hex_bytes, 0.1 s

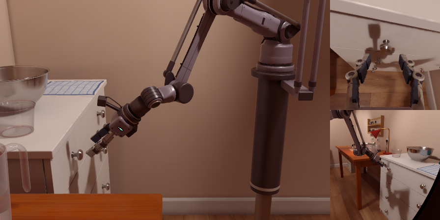R -215 416 977, -74 65 15, 1 -21 98, 62. Camera 1152, 0 30 95, 100 1 0

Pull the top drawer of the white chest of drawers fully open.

80C8108B18008008006AC
